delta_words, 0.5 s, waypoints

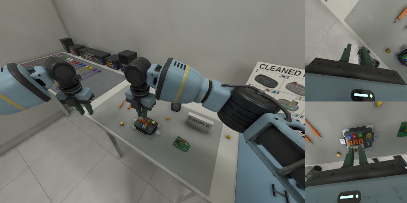R -46 372 311, -1 100 -2, 88 0 -48, 15. L -304 376 332, 0 100 -1, 100 0 1, 30. Base. Head 0 43. Camera 456, 0 68 73, 100 0 0

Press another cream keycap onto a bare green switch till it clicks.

R left 18 away 7 cw 3 close 2 L right 0 B500500500 E500500
